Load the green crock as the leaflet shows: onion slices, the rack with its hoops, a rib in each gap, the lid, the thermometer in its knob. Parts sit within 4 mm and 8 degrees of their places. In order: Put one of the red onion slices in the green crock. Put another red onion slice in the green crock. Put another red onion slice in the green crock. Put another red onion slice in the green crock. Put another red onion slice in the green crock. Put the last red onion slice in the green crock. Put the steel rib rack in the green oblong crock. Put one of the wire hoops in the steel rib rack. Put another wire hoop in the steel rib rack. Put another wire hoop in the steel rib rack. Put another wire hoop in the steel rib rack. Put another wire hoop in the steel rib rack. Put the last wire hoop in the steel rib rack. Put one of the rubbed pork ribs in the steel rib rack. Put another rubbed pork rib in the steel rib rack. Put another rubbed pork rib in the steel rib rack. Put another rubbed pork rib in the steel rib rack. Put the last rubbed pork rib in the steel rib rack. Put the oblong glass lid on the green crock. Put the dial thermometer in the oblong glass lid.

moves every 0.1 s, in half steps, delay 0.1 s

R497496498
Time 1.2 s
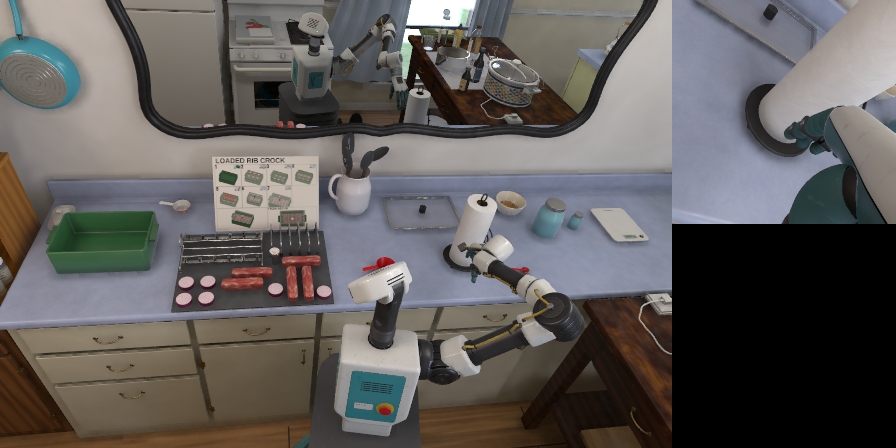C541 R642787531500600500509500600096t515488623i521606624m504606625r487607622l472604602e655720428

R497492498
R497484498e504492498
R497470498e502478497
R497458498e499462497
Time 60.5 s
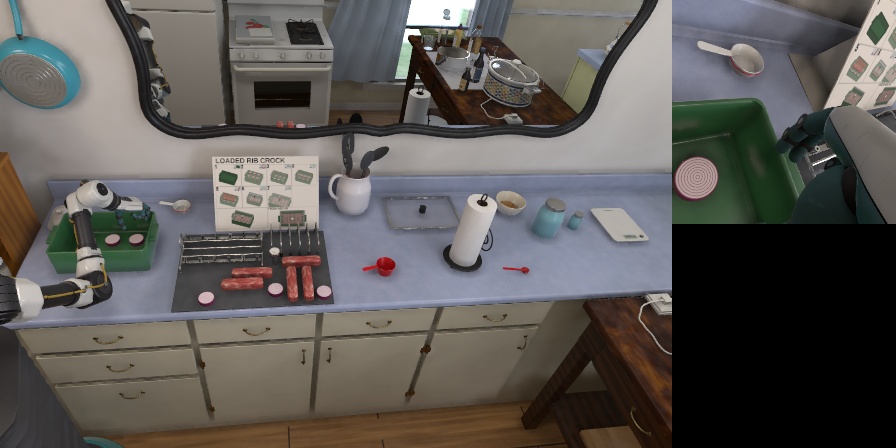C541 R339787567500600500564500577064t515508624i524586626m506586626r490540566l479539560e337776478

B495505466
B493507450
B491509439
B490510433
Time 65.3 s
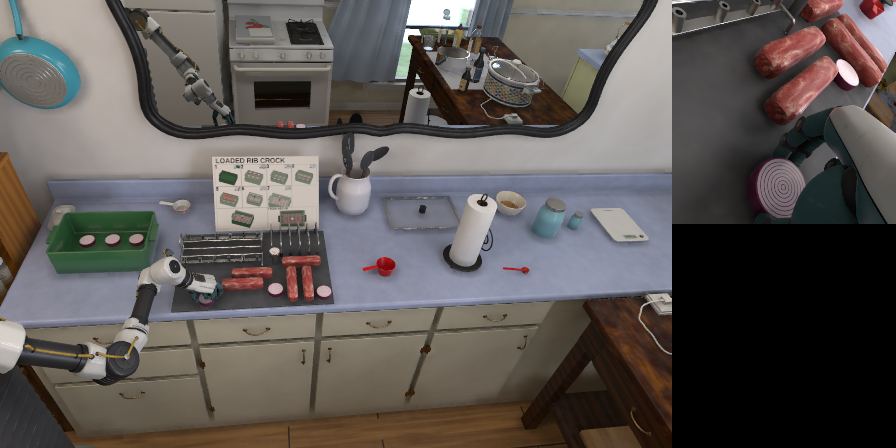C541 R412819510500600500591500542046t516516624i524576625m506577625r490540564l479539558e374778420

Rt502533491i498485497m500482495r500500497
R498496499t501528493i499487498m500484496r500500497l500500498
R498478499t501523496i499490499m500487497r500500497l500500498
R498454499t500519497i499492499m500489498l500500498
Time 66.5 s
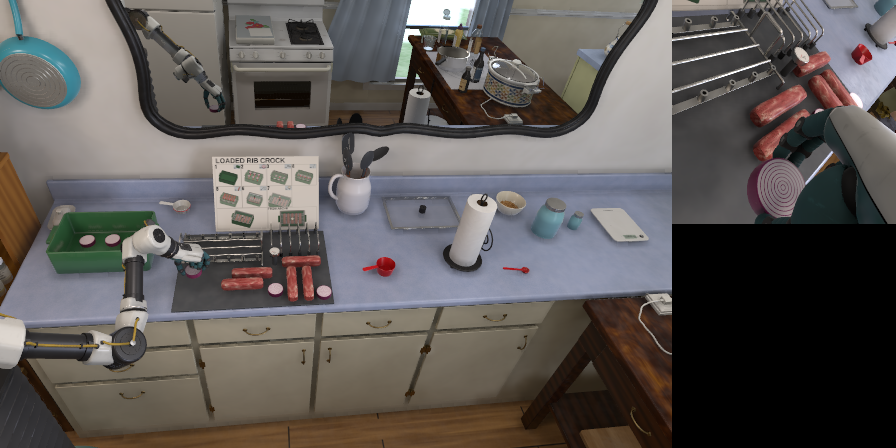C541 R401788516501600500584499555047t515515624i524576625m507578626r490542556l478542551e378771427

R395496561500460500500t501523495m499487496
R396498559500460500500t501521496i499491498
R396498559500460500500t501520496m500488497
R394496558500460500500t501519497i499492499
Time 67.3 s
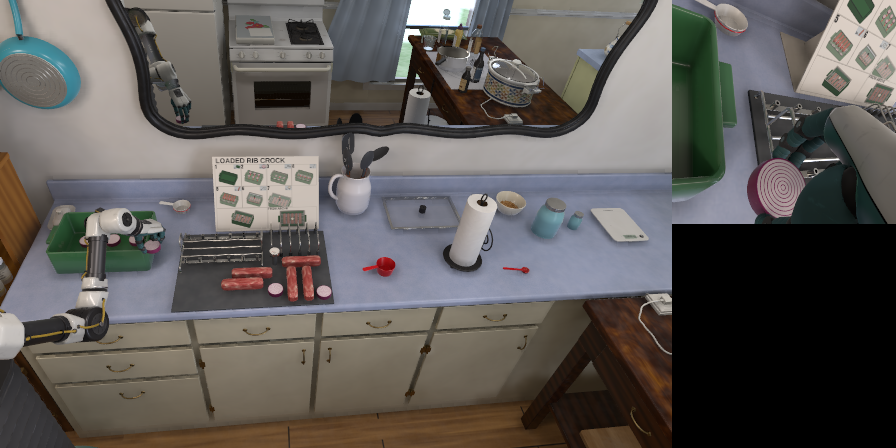C541 R361787541501600499543500590047t515515624i524576625m506577625r490543556l478542551e344779449

R395496556502460501500
R398496556502462501500
R415494546500468500500
R436496533500476500500
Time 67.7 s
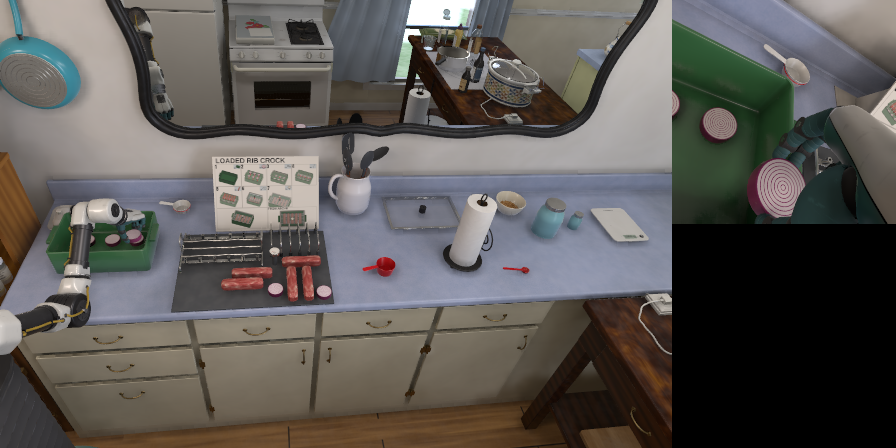C541 R341787552500600499517500599047t515515624i524576625m506577625r490543556l478542551e329775457

R464496517503486499500
hold
R499494497502500501500
hold
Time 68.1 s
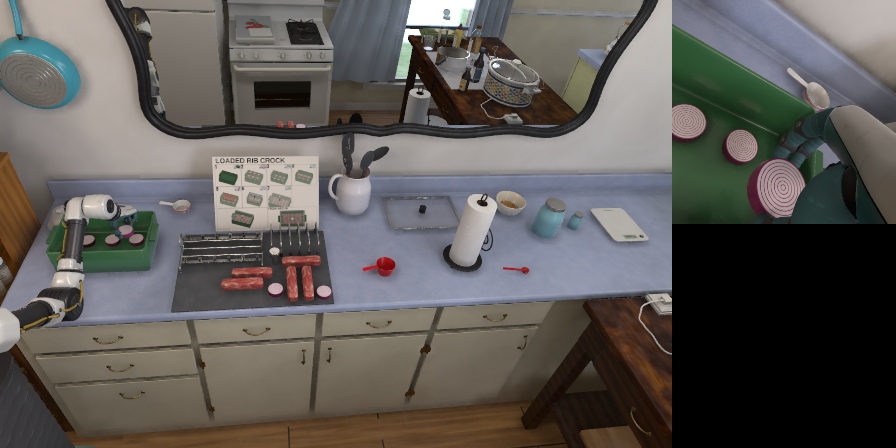C541 R334787556501600500509500600047t515515624i524576625m506577625r490543556l478542551e324772460

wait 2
R497496498
hold
R498498496
hold
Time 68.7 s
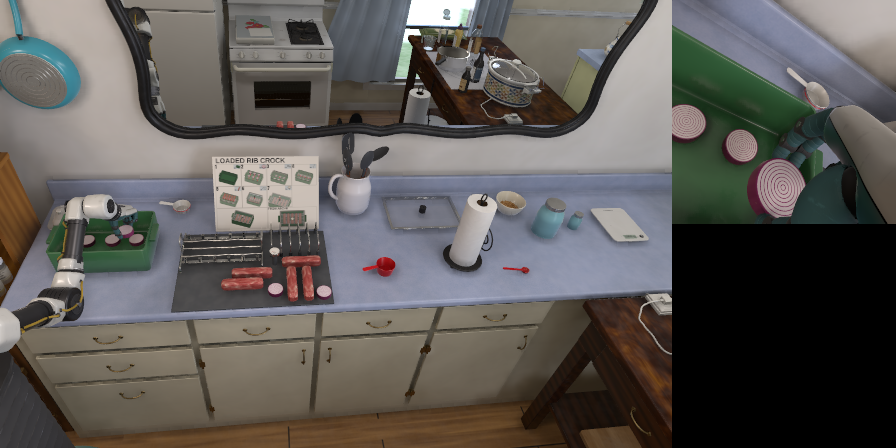C541 R335787556500600500509500600047t515515624i524576625m506577625r490543556l478542551e324772460

hold
hold
R498518496
R497544498
R495574497
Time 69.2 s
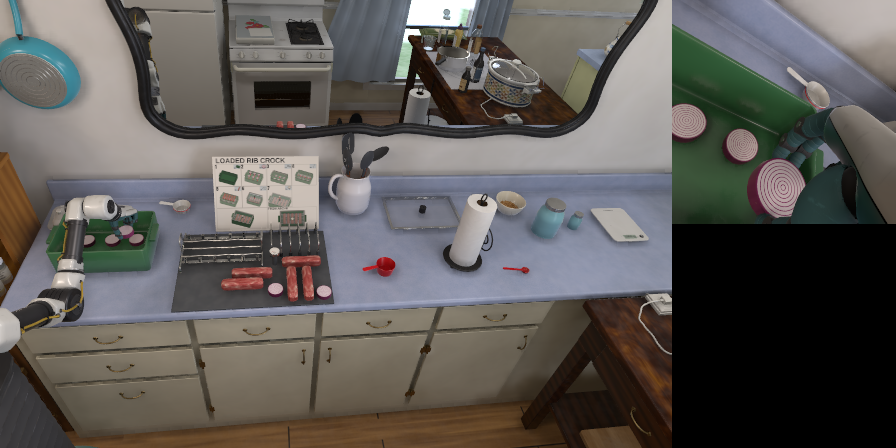C541 R335788556500600500509500600047t515515624i524576625m506577625r490543556l478542551e324773460

R496590499
R496600499
R497596498
R497578498
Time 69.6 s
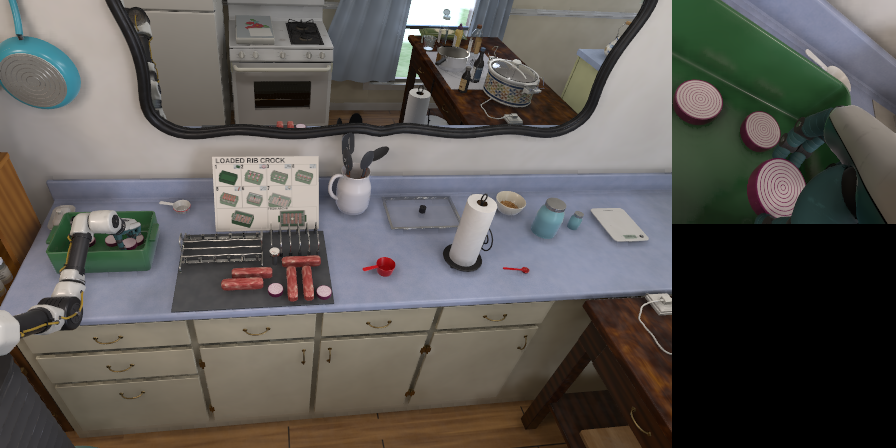C541 R334806556500600500509500600047t515515624i524576625m506577625r490543556l478542551e324778455

R498556496
R498528496
R498508496
hold
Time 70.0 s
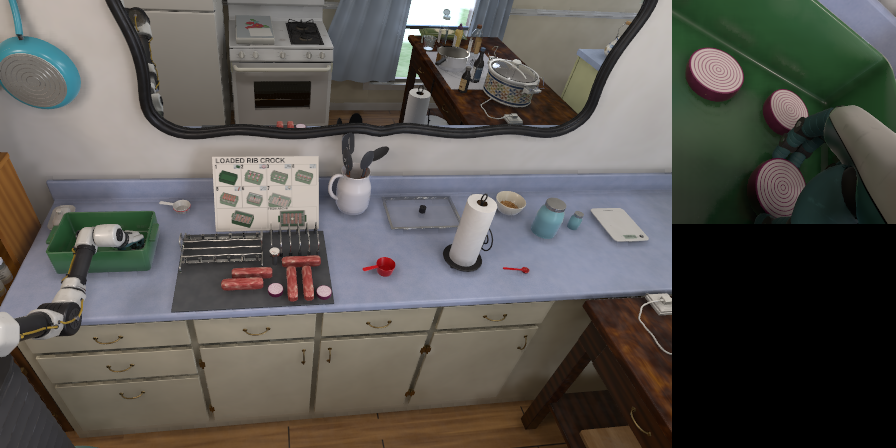C541 R334818556500600500509500600047t515515624i524576625m506577625r490543556l478542551e324780453

hold
Rt500510499i499496500m500494499
R498496499t500501500i500499500m500499500
Rt500498500i500502500m500502500
Rt500496500i500504500m500504500
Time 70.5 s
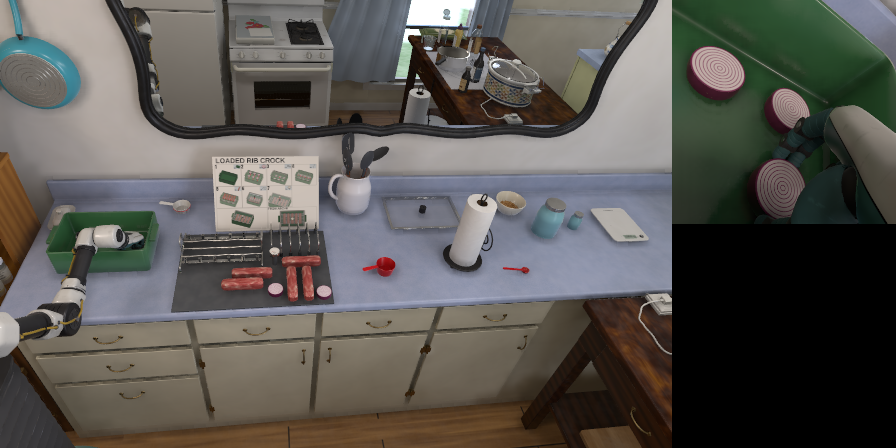C541 R334819556500600500509500600049t515513625i524577626m506578626r490543556l478542551e323780453

Rt500493500i500510500m500508500r500499502l500499501
Ri500508500r500497503l500499504
Rt500497500i500504500r500498506l500499503
Rm500501500r500499504l501499505
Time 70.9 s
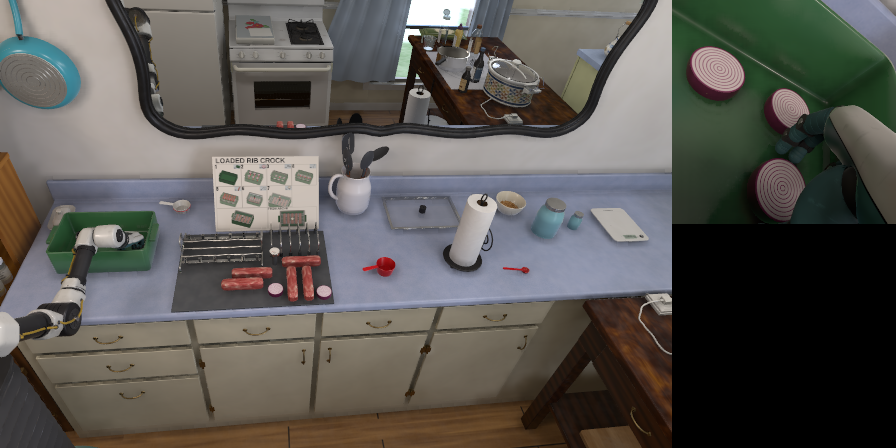C541 R334819556500600500509500600064t515507625i524586626m506586626r490541559l478540554e323780453

Rt500501500
Rr500500502l501499504
R499488497r500500502l500500502
R499472497r500500502
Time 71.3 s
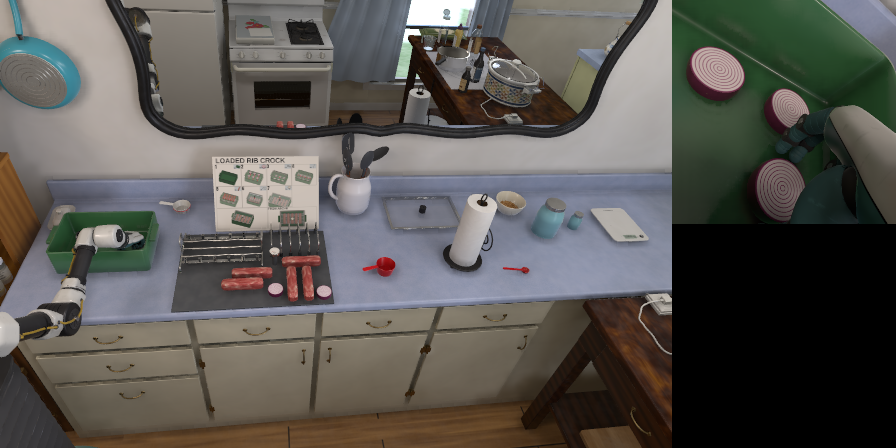C541 R334818556500600500509500600064t515507625i524586626m506586626r490540563l479539559e324780453

R499446497r500500502l500500501
R497422498r500500502
R499402497
R502394497500498500500
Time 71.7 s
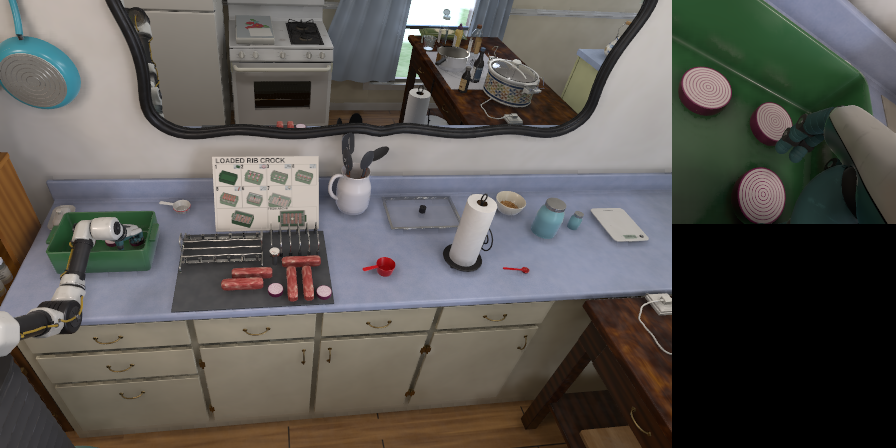C541 R334805556500600500509500600064t515507625i524586626m506586626r490540565l479539560e324778455

R521398495500490500500
R546412493500482500500
R563436493498478499500
R563464493500478500500
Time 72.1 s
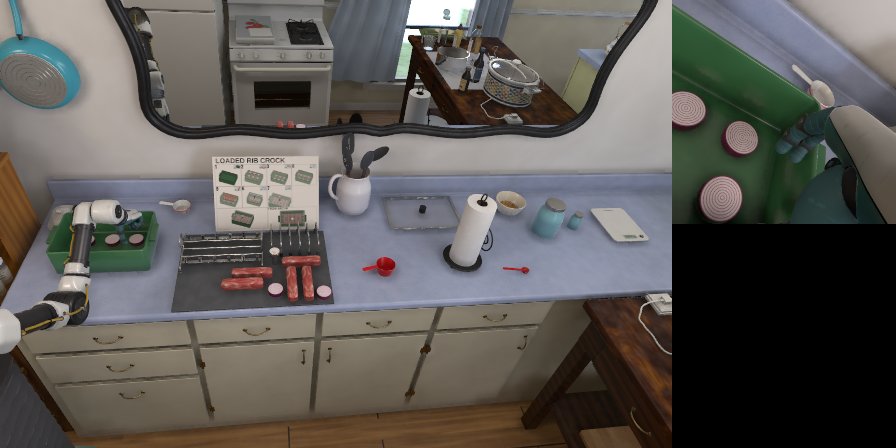C541 R340789555501600501501499600064t515507625i524586626m506586626r490540566l479539560e329774458

R543486494500484500500
R518494495500492500500
hold
hold
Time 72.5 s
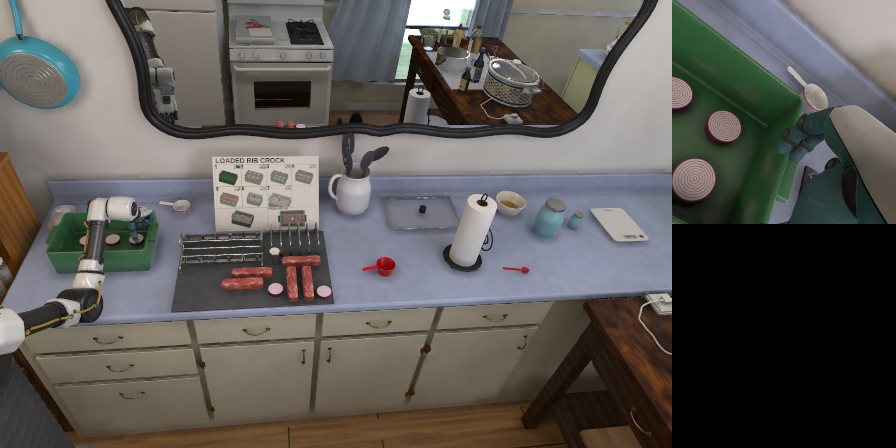C541 R348787555500600500492500600064t515507625i524586626m506586626r490540566l479539560e338771459

R497496498500500500500
hold
B501495495
B503485488
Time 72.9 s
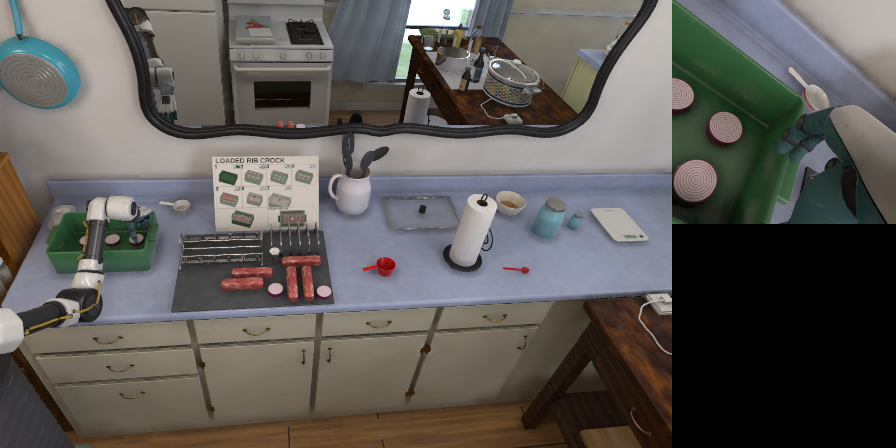C541 R347787555500600500492500600064t515507625i524586626m506586626r490540566l479539560e338771459

R504498498 B505474479
B506465472
B507456465
B507450459
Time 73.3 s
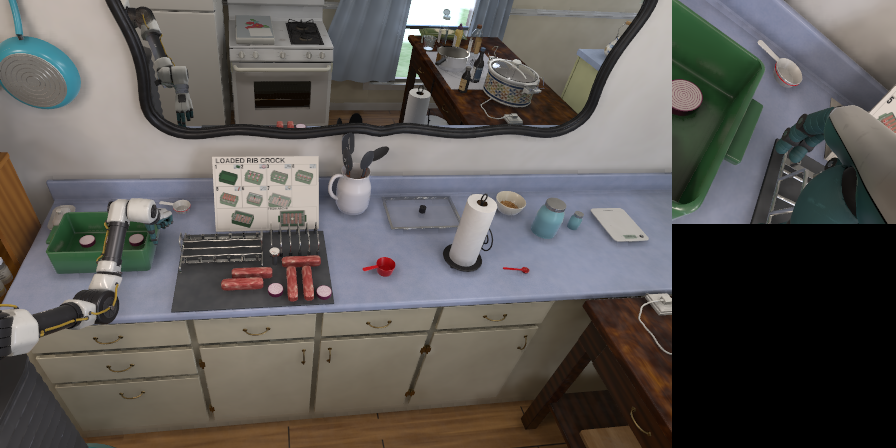C541 R370787553501600500498500600064t515507625i524586626m506586626r490540566l479539560e351771458

B508446456
B508443454
B508444454
B508447456
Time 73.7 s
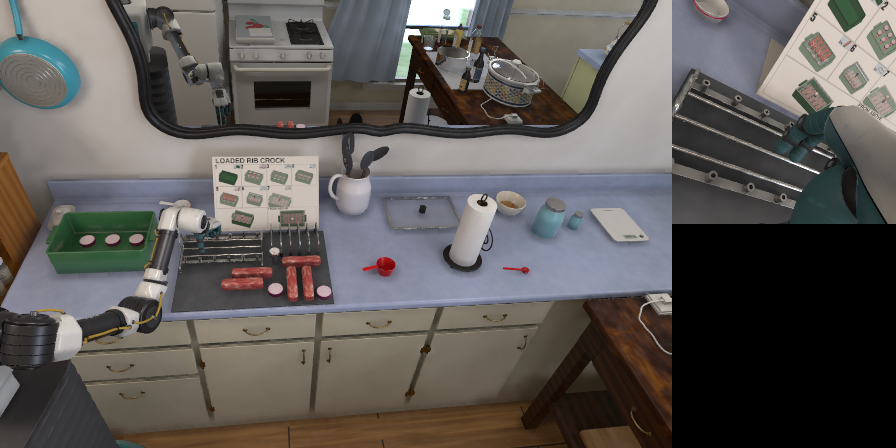C541 R414787544500600500511500599064t515507625i524586626m506586626r490540566l479539560e382771454

B508450459
B507458466
B505466472
B504476480
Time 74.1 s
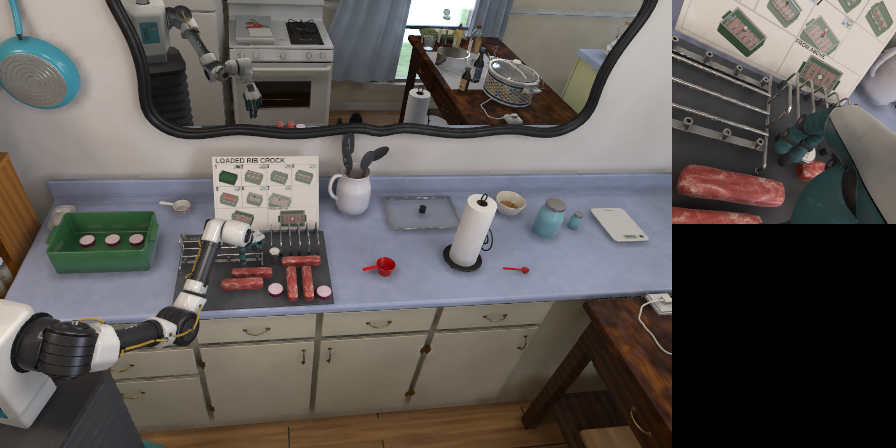C541 R450787533500600500522500597064t515507625i524586626m506586626r490540566l479539560e408771446

B502487489
hold
hold
hold
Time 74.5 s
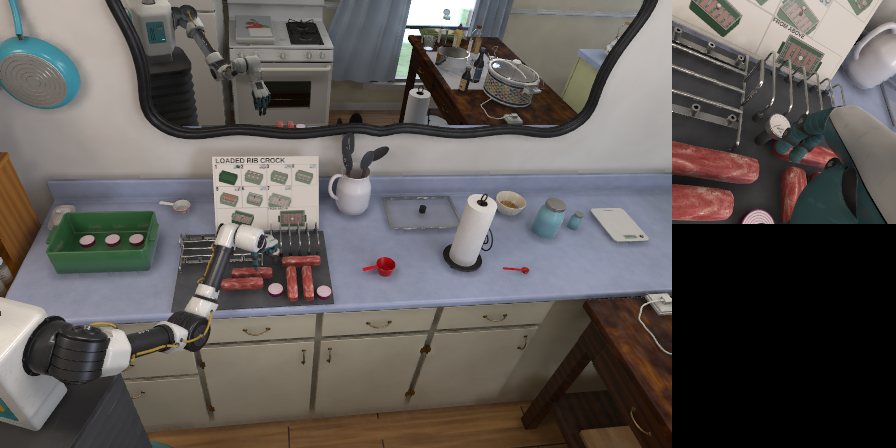C541 R457787529500600500525500597064t515507625i524586626m506586626r490540566l479539560e416771443

hold
hold
hold
hold
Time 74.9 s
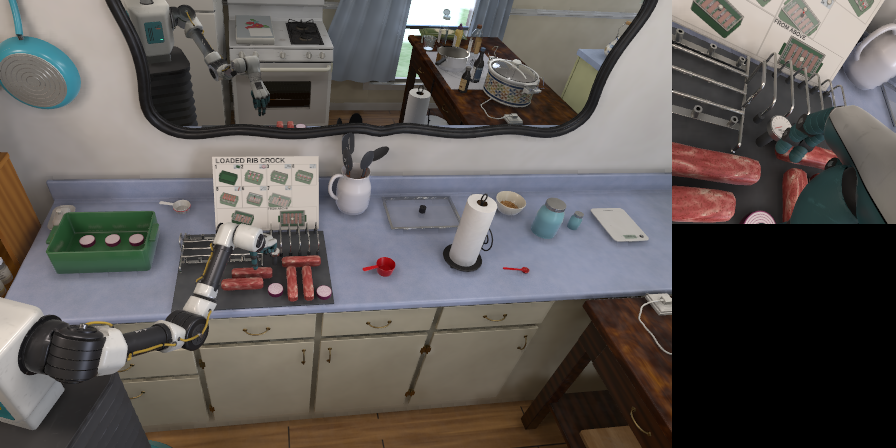C541 R458787529500600500525500597064t515507625i524586626m506586626r490540566l479539560e417771443

hold
hold
hold
hold
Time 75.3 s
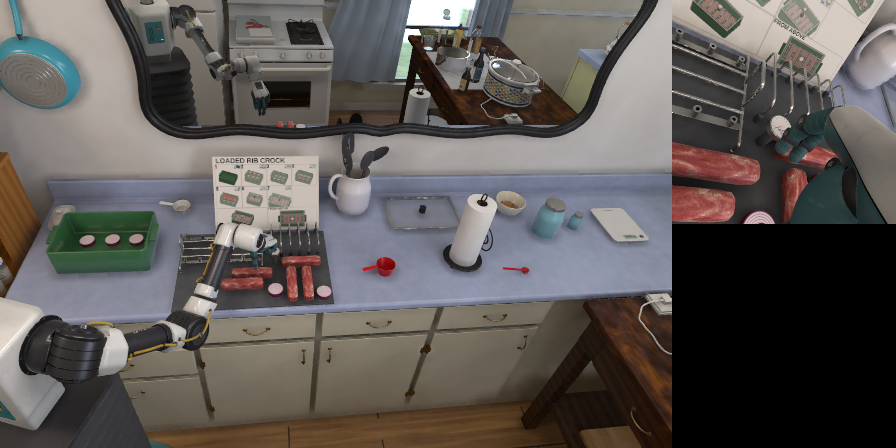C541 R457787529500600500525500597064t515507625i524586626m506586626r490540566l479539560e417771443

R521500488500492500500t500495500i500505500m500505500
R545506477500484500500
R560530469500478500500
R560558469500476500500
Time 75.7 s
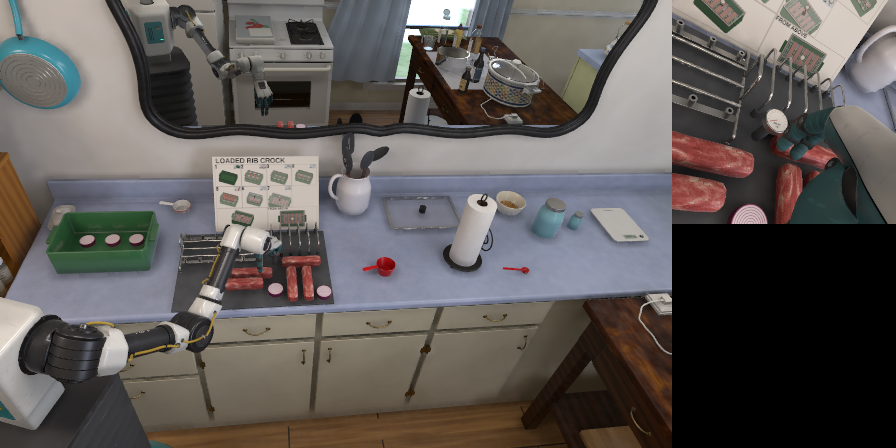C541 R463788527500600500519500598072t515503625i524590626m506591626r490540566l479539560e420770441

R540586477502484501500
R517594490502492501500
R499584497
R496560499
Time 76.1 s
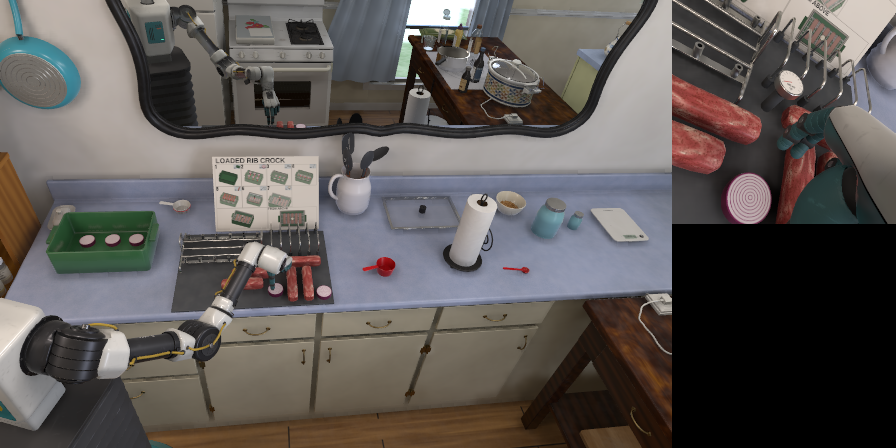C541 R470805523499600500509500600073t515502625i524591626m506591626r490540566l479539560e426771435

R497530498
R498510496
hold
hold
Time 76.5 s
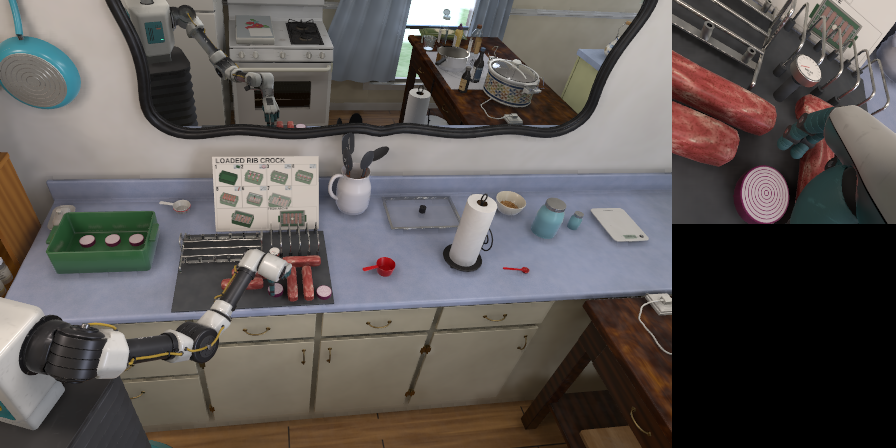C541 R470812523500600500509500600073t515502625i524591626m506591626r490540566l479539560e425772434

hold
R498510499t500505500i500496500m500494500
R498526499499500497500t500511500i500490500m500488500
R498534499t500511500i500490500m500488500
R498530499t500510500i500490500
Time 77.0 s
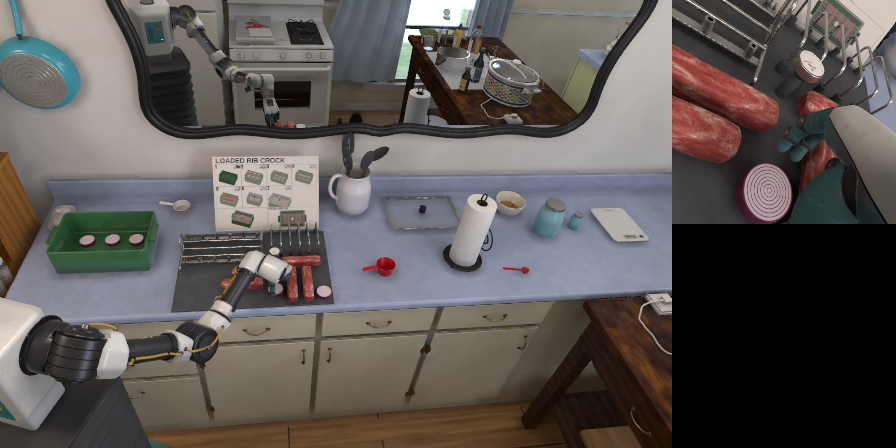C541 R471815523501600500509500600058t515510625i524584626m506583626r490540566l479539560e424773435

R498518499t500503500i500496500m500494500
Rt500499499i500499499m500498499
Rt501513498i499494499m500493498r500500499l500500499
Rt502528495i499487498m500487496r500500497l500500497
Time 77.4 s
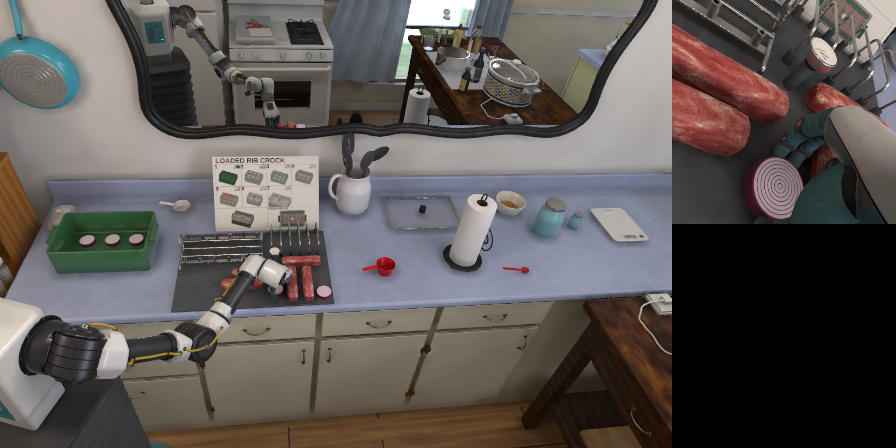C541 R471819524501600500509500600051t515512624i524579626m506578626r490540566l479539560e423773435

R497498498t503537491i498483497m500483495l501500497
Rr500500497
Ri498482497m499481495r500500497l501501498
R496494499t502531492i499483497m499483495l500500498
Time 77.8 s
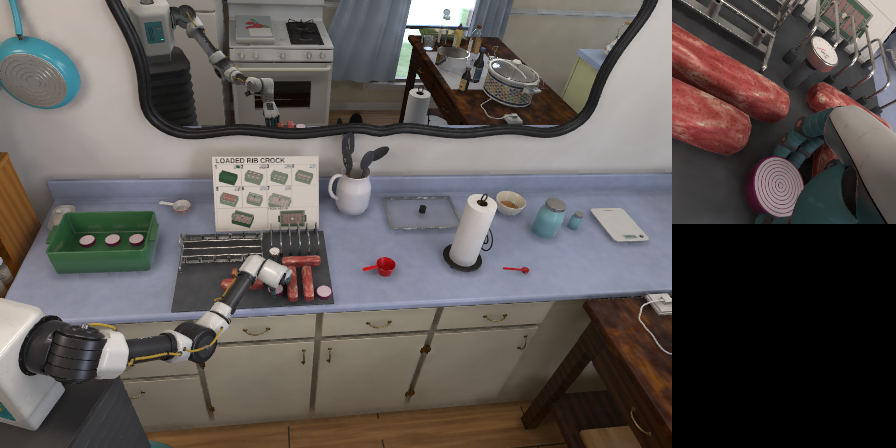C541 R471819523501600500509500600045t515516624i524577625m506577625r491540562l479539557e423773435

R497478498t502527494i499486498m500485497r500500497l500500498
R497454498t502522496i499489498m500488497l500500498
R498420499t501517497i499492499m500490498r499501497l500501498
R497396498t501513498i499493499m500492498l500501498
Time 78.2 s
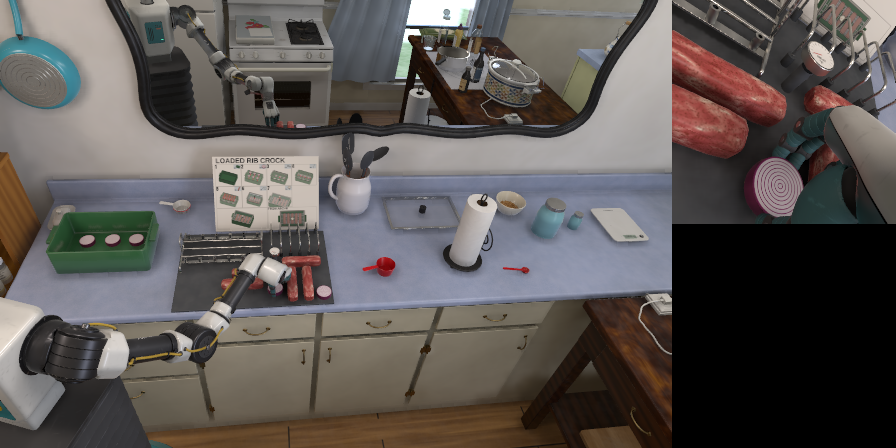C541 R471816523501600500509500600046t515515624i524576625m506576626r491540559l479540554e424773434

R497382498t500511498i499495499m500494498l500501498
R497384498500502500500t500511499m500494499r500501499
R497404501500506500500t501516498i499494499m500492498l500501499
R497436498499508502500t501522497i499491499m500490498r500502499
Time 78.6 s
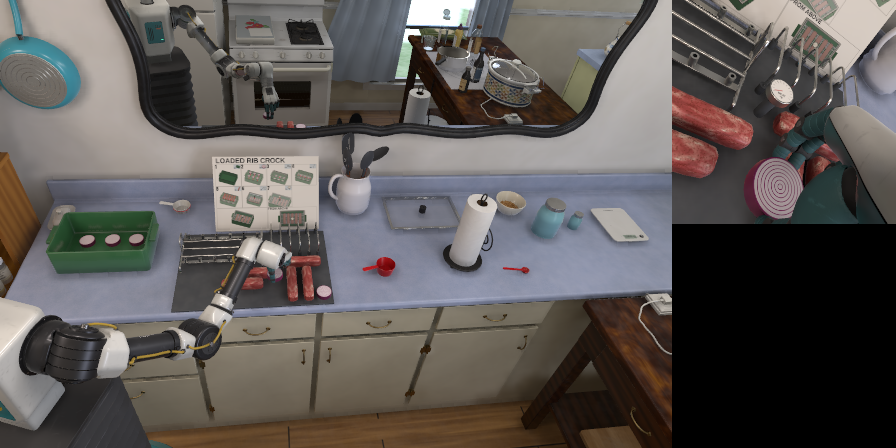C541 R471795523501600500509500600048t515514624i524577625m506576625r490541557l478541552e427769436

R497466498t501524496i499489499m500488497
Ri499489498
R498494499t501521496m500488497
Rt501520496i499490498m500489497
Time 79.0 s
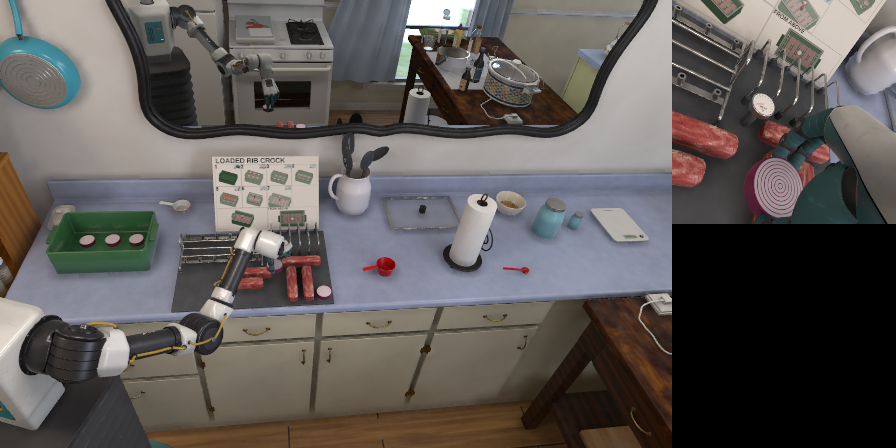C541 R470787523500600500513500599046t515515624i524576626m506576626r490543556l478542551e428767438

Rt501519497i499491499m500490498
Rt501518498i499492499 B500501502
Rm500491498 B498504510
Rt501517497 B495508521
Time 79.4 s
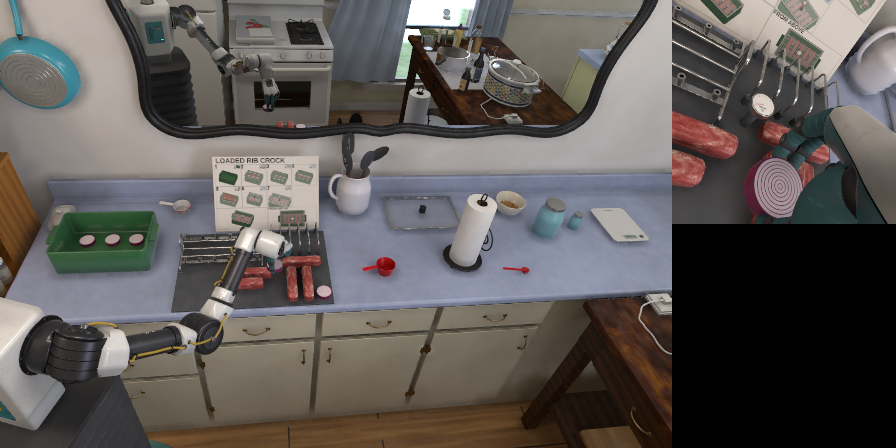C541 R470787524500600500513500599047t515514624i524576626m506576626r490543556l478542551e428766438

Ri499492499 B493512532
Rt501516498i499493499 B491515543
Rt501516498 B489519552
Rt501517498i499492499 B486522561
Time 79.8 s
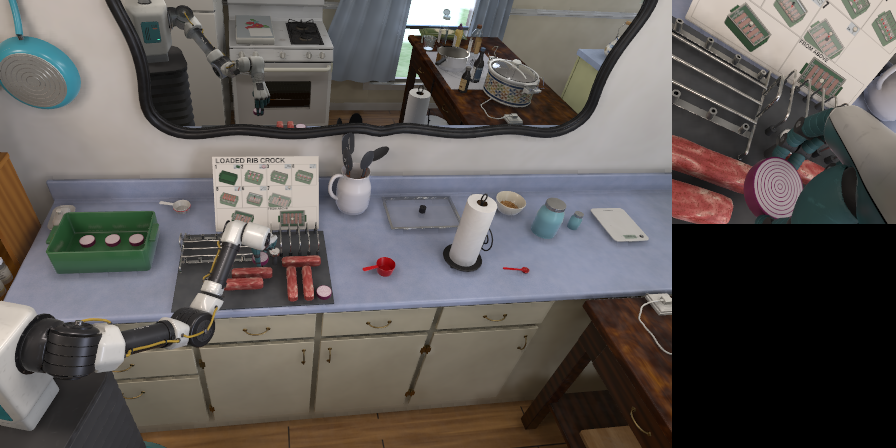C541 R454787533500600500504500600047t515514624i524576626m506576626r490543556l478542551e419767444

B485525568
Rt501518497 B483526574
B482528577
B481529582
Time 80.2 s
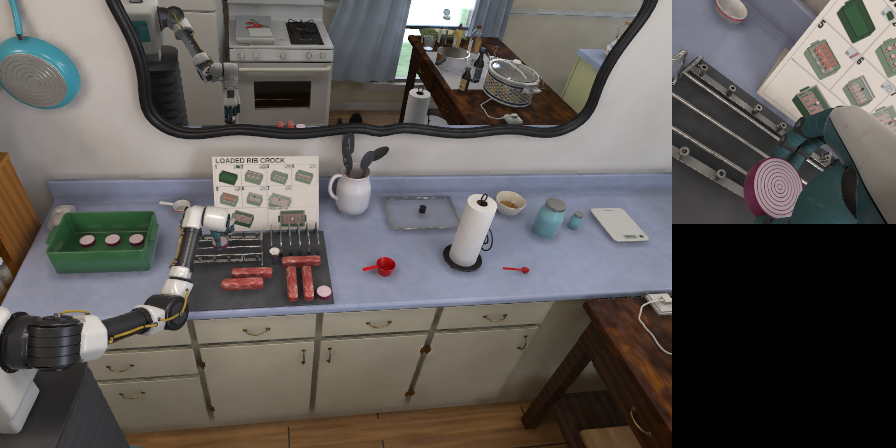C541 R408787551500600500482500598047t515514624i524576626m506576626r490543556l478542551e390767457

B481529582
B481529582
B482529579
Rt501516498 B483527576
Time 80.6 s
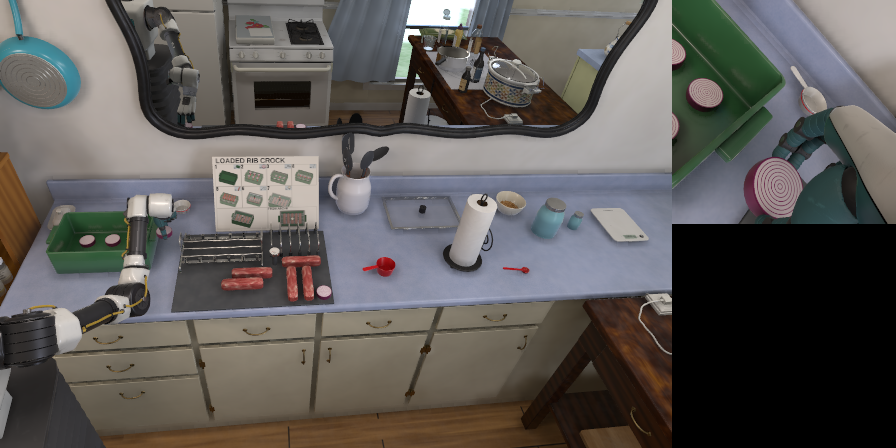C541 R362787558501600500462500592047t515514624i524576626m506576626r490543556l478542551e368767462

B485525569
B486523563
B488520556
Rt501517497 B490516546
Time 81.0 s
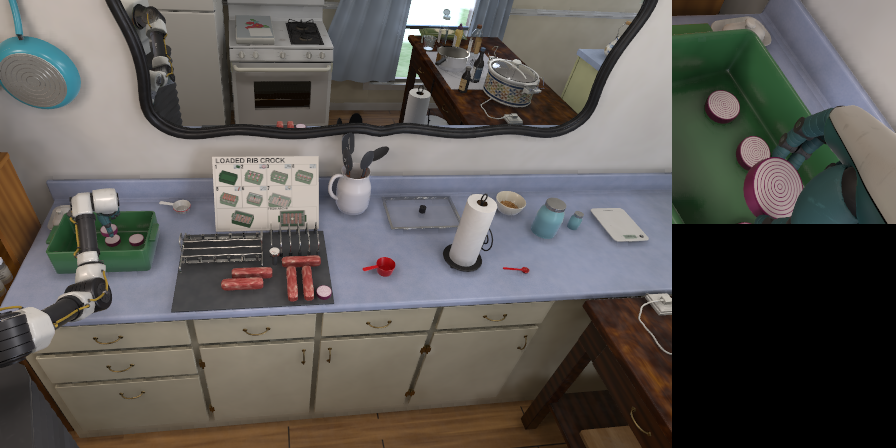C541 R316787556501600500443500582047t515514624i524576626m506576626r490543556l478542551e342766463

B492513537
B494510526
B497506514
Rt501518497
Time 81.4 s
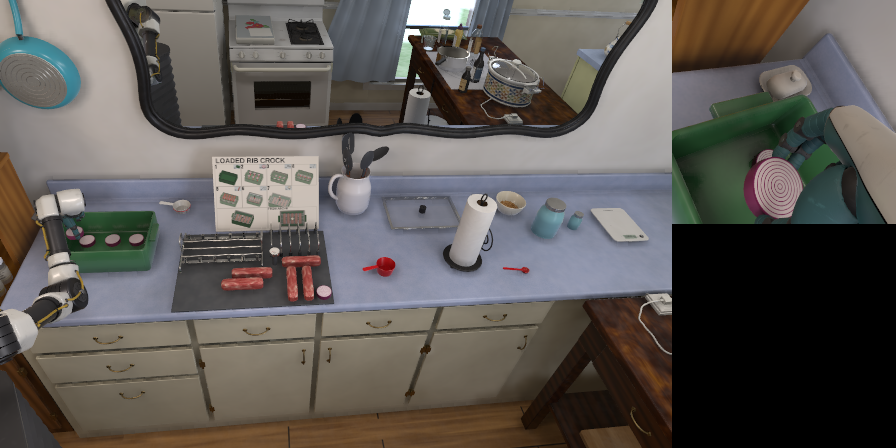C541 R292787550501600500434500575047t515514624i524576626m506576626r490543556l478542551e328766461

hold
hold
hold
hold
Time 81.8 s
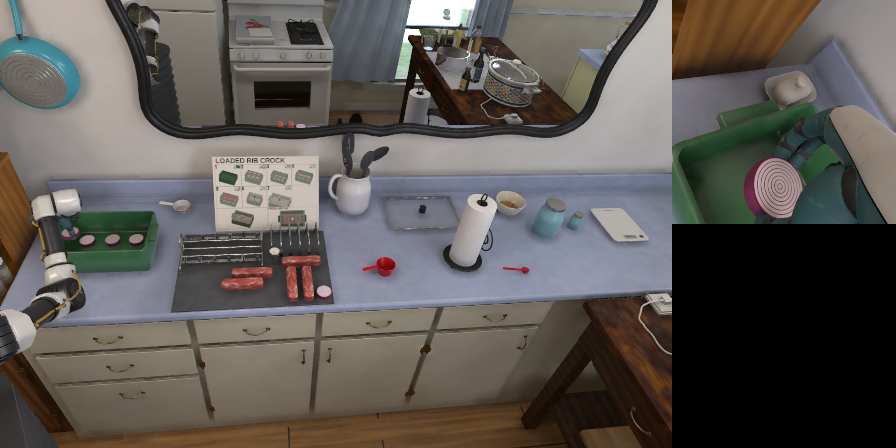C541 R290787550500600500434500575047t515514624i524576626m506576626r490543556l478542551e327766461

hold
hold
hold
hold
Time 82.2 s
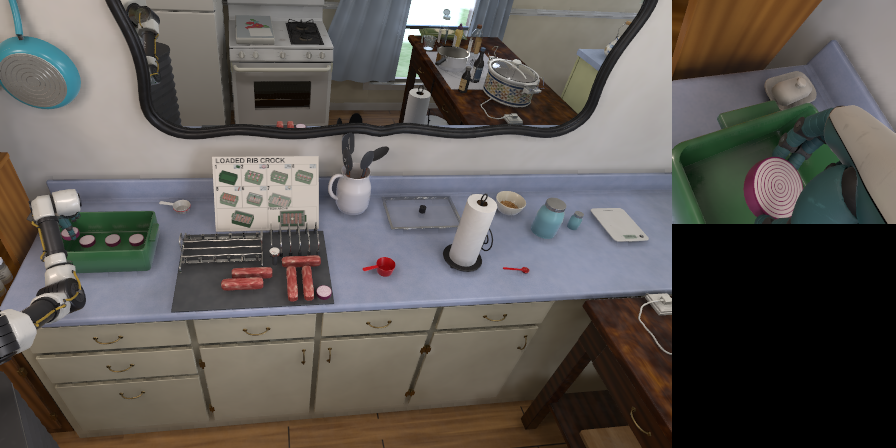C541 R290787550500600500434500575047t515514624i524576626m506576626r490543556l478542551e327767461

R497514501500504500500
R494534501500506500500
R493568500
R497588498502502501500
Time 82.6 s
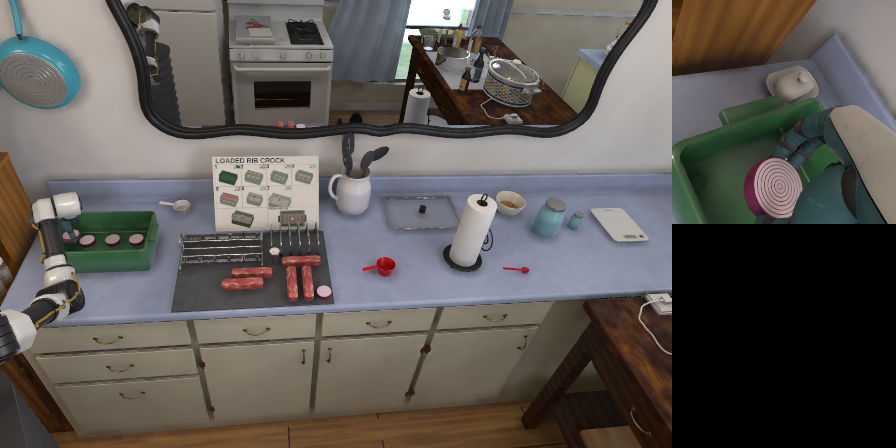C541 R289794550500600500436500576047t515514624i524576626m506576626r490543556l478542551e326768460

R499604497
R502602497
R499584497
R499562497
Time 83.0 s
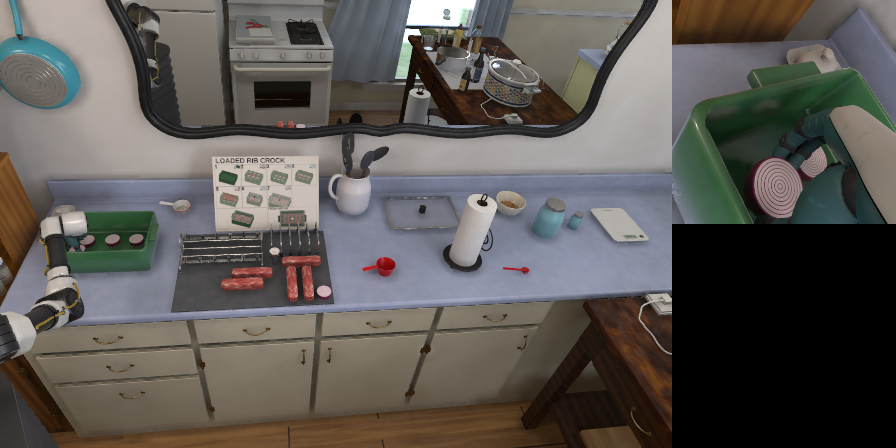C541 R289812551500600500436500577047t515514624i524576626m506576626r490543556l478542551e326772457

R499530497
R501510496
hold
hold
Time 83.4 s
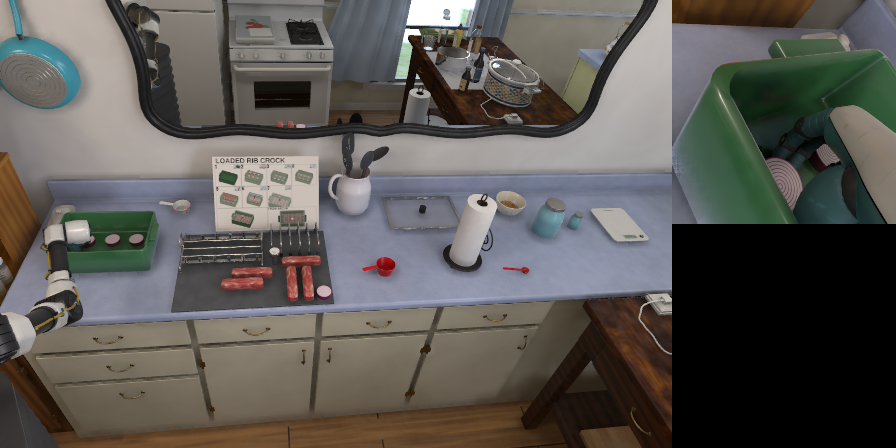C541 R289818551500600500436500577047t515514624i524576626m506576626r490543556l478542551e325773455

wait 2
Rt501513498i499494499m500493498
Rt500505500i500498500m500498500
Rt500499500i500501500m500501500
Rt500497500i500503500m500503500
Rt500496500i500505500m500505500
Rt500493500i500509500m500510500r500499502l501498502
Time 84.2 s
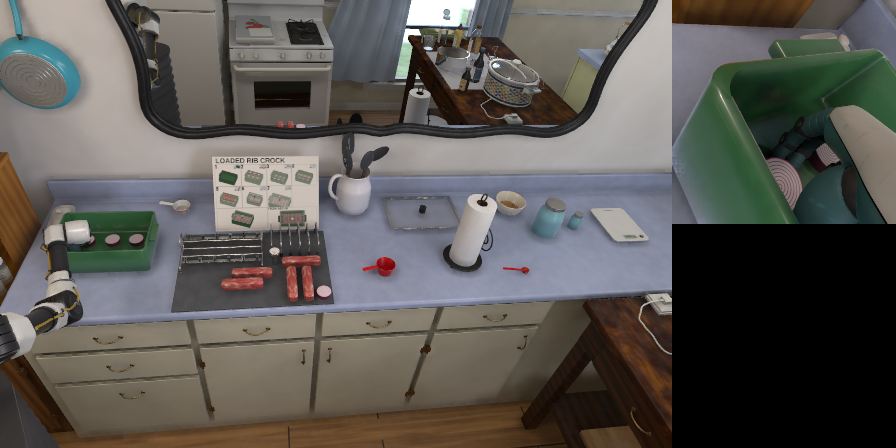C541 R289818550500600500436500577051t515512624i524578626m506578626r490543556l478542551e325774455

Rt500496500i500507500m500507499r500498506l500499503
Rt500499500i500503500m500503499r500499504l500498506
Rl500500504
Rr500500502l500500502
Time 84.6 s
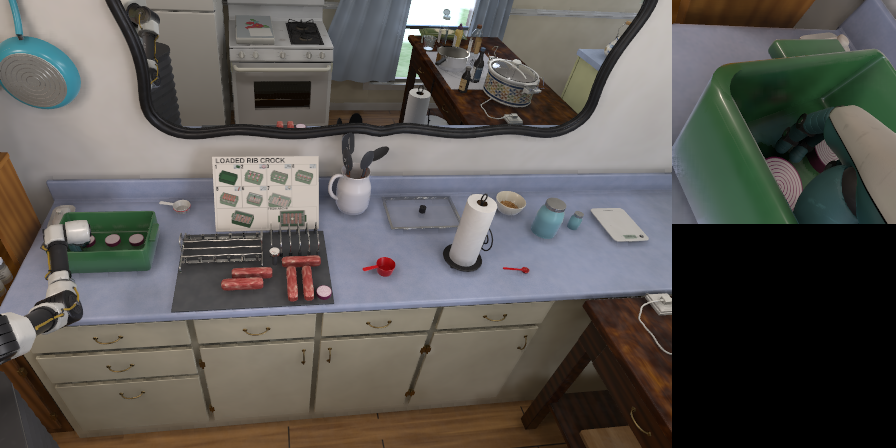C541 R289818551500600500436500577064t515507624i524586626m506586625r490541561l478540555e325774455

R499492497l501500502
R499476497r500500502
R499454497r500500502
R499422497r500500502l500500501
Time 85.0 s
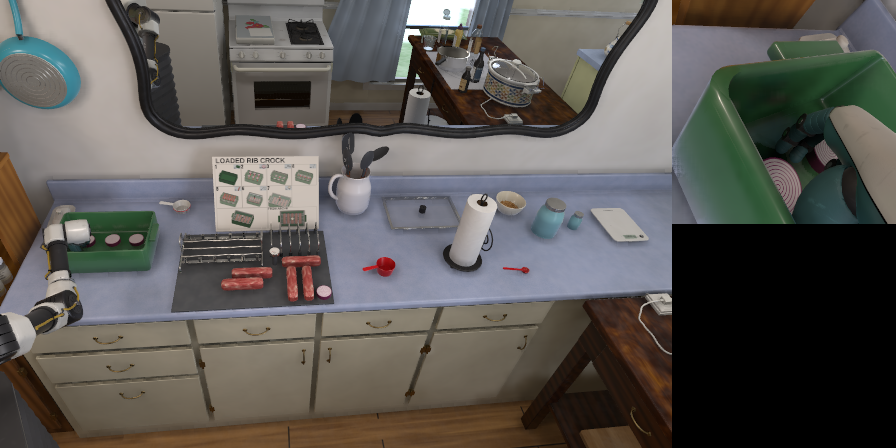C541 R289816551500600500436500577063t515507624i524586626m506586625r490541563l479540558e325773456

R499398497r500500502
R499382497l500499501
R502384497r500499501
R517410500r500499501
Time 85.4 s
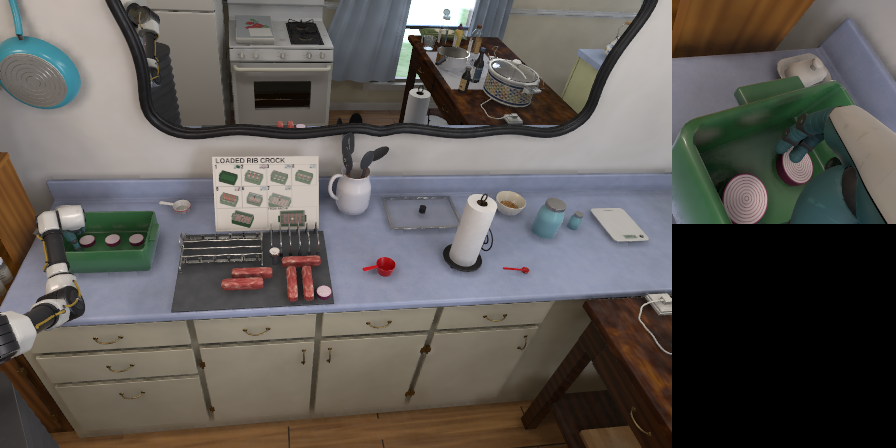C541 R289800551500600501436499577063t515508624i524586626m506586625r490541565l478539559e326770458

R530440502
R527472499498502499500
hold
hold
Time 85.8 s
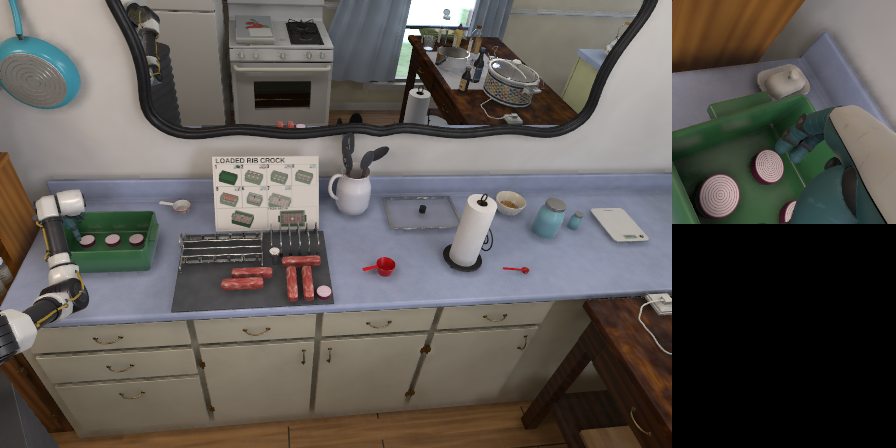C541 R294787551500600500436500577063t515508624i524586626m506586625r490540566l478539560e329766461

hold
hold
hold
B500499500
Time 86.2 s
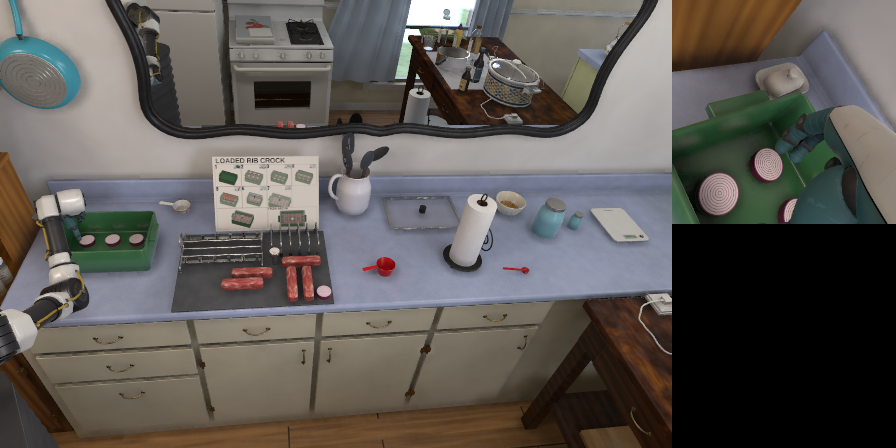C541 R294787551500600500437500577063t515508624i524586626m506586625r490540566l478539560e329766461

B499497498
B497493496
B495490493
B494486491
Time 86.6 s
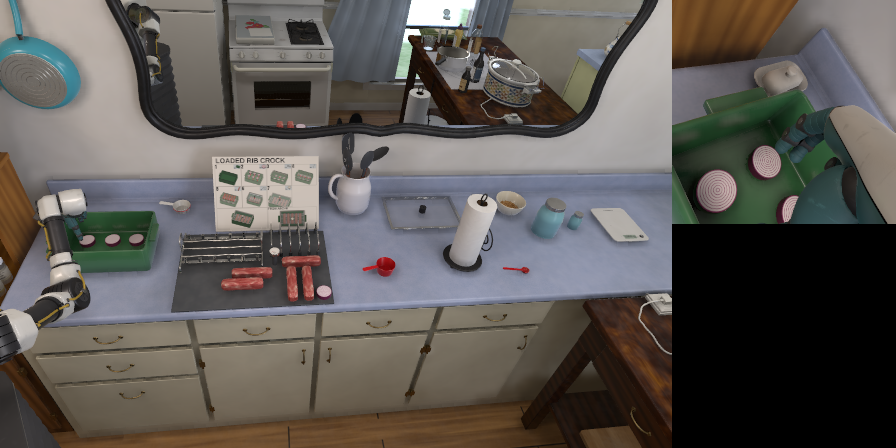C541 R296787551500600500437500578063t515508624i524586626m506586625r490540566l478539560e331766462

B493482489
B491479487
B490476485
B489473482
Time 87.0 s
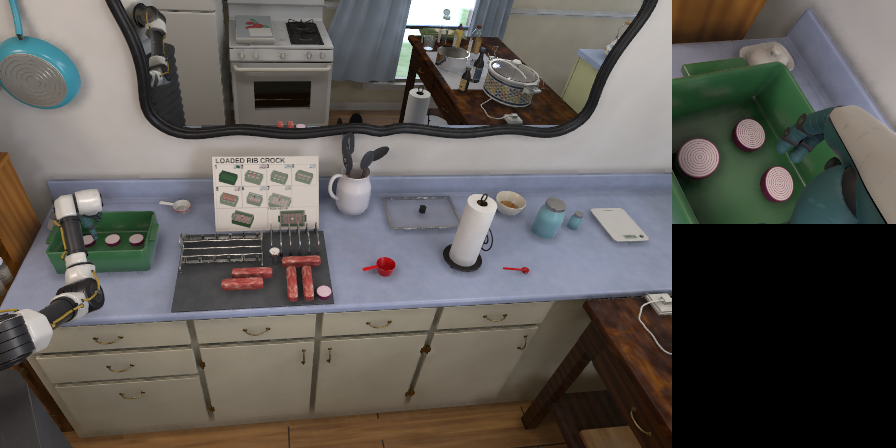C541 R310787553500600500439500580063t515508624i524586626m506586625r490540566l478539560e342766462

B487470481
B485468479
B485466478
B484463476
